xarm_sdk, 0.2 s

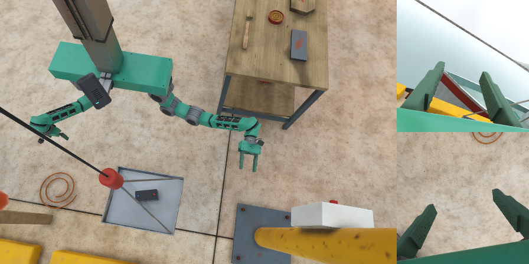R 277 -439 784, 0 0 -100, 0 -100 0, 104. L 383 762 1162, 100 0 0, 0 -97 26, 63. Base. Camera 697 515 2396, -36 -2 -93, -16 99 4
right.set_servo_cartesian([277.4, -438.9, 783.7, -180.0, 0.0, 0.0])
right.set_gripper_position(850)
left.set_servo_cartesian([382.8, 762.3, 1162.3, 89.6, -74.8, 90.5])
left.set_gripper_position(514)
base.move(0.0, 0.0, 0.0)

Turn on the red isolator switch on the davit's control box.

right.set_servo_cartesian([277.4, -438.0, 783.4, -180.0, 0.0, 0.0])
left.set_servo_cartesian([382.6, 763.1, 1162.6, 89.7, -74.9, 90.4])
base.move(0.0, 47.7, 0.0)
